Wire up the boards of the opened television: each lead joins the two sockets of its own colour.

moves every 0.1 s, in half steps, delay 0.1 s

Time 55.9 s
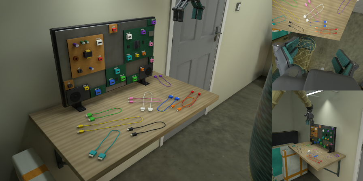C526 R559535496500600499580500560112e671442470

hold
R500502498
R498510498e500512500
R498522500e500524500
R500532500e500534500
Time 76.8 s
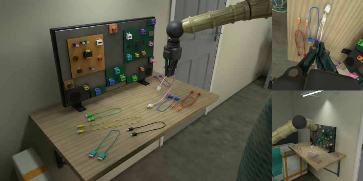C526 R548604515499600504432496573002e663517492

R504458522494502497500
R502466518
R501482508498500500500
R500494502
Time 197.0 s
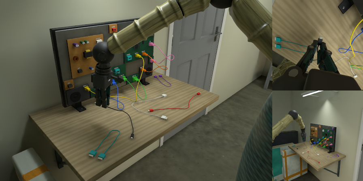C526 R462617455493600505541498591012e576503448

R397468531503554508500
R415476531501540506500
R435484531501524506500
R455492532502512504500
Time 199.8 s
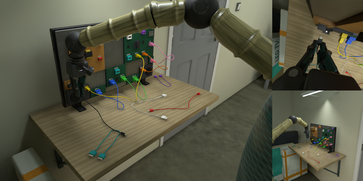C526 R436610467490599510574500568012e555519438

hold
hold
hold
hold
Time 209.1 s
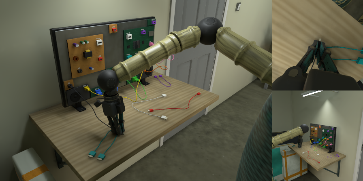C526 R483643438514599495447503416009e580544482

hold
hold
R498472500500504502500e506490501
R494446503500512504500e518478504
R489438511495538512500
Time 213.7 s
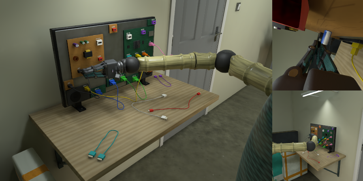C526 R445595481411502454502600501009e616586507

R494500505
R494500505
R493500507
R489500513
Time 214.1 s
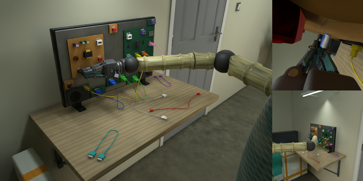C526 R444595482412502453502600501009e614586506

R484500517
R480500518
R480500518
hold
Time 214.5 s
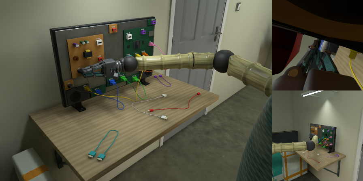C526 R443595483412502452502600501009e613585506

hold
R489500507
R496500502
R500500498
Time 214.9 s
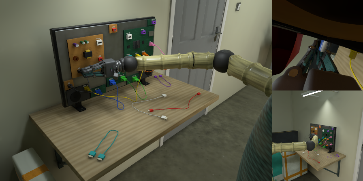C526 R443595483412502453502600501009e613585506

R503500494
hold
hold
R500500498
R500500500502498500511
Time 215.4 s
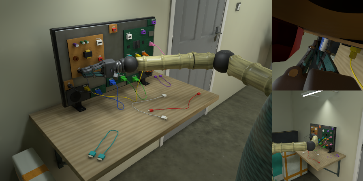C526 R443595483411502454502600501009e614586506

hold
R498498500500500500500
hold
R500500498
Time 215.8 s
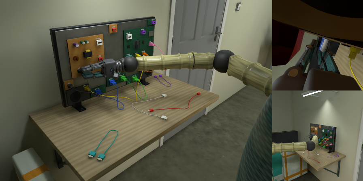C526 R443595483411502454502600502020e613585506

hold
hold
hold
hold
R526498498
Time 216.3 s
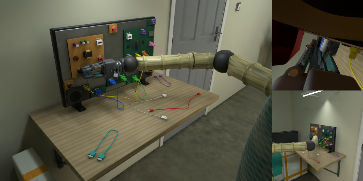C526 R443595483411502454502600502020e614585506

R554498497504500500500
R579498487520500500500e579468519
R591500470541496495527e585430515
R589500447559490493500e574398506
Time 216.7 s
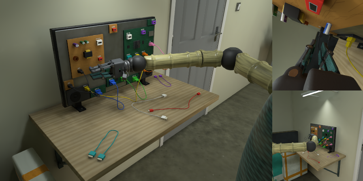C526 R456595481411507454502599512020e624583509

R582500431571486492500e558380497
R564506431571484490500e530366482
R550508436565480490500e511360471
R538516435563476489500e490356457
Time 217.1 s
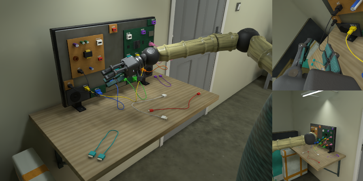C526 R472596467417535456503581559047e637559508

R530522428567470488500
R521530422569462486500
R511534421568458484500
R503538424564456483500
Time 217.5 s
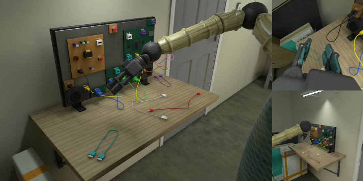C526 R478601451431562462489543589047e631529497

R496540425562450481500
R492542425556446479500
R490544425552444478500e399470435
R489548423546442478500
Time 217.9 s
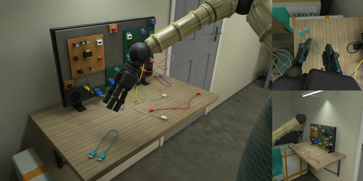C526 R477610434455585473456506590047e612512481

R487548421542440476500
R485552418536440473500
R483558416530440473500
R486558427524448476500
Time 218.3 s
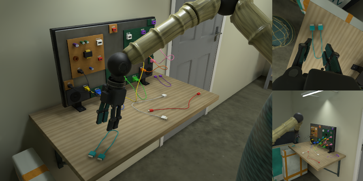C526 R474621417482597486420494560047e588511467

R491556443516462481500e422534455
R495548463509478489500e446532473
R497544484e471524489
R498530496500498500500
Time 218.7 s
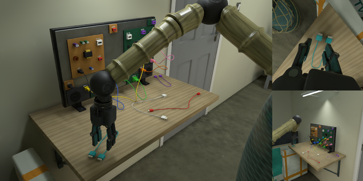C526 R472633406498600494407500538047e570518457

hold
hold
hold
R504510502500502500484
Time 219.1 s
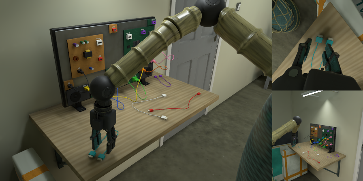C526 R472636406497600493407500537047e568520457

R506522503
R504526500
R500522498
R498518498
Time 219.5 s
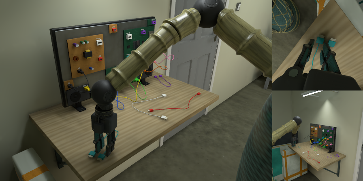C526 R473640406497600493407500538031e567521457

R498516500
hold
R498502500
R498502500500500502469
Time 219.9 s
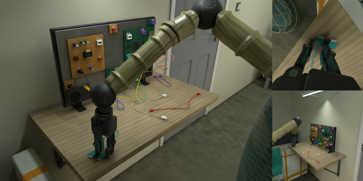C526 R472643406497600494407500538031e566523456

hold
R500502502500500500500
hold
hold
